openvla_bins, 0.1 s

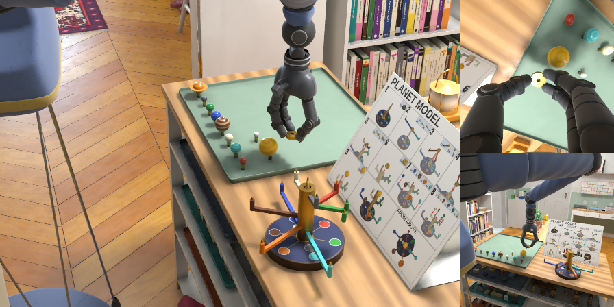R 155 -56 1884, 0 84 54, -71 -38 59, 19, tips 0 -22 176, 15 20 178, -15 20 178. Base. Camera 1047, -1 -85 -53

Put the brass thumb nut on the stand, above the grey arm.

128 126 118 127 109 116 8 128 128 128 128 128 128 128 128 128 128 128 128
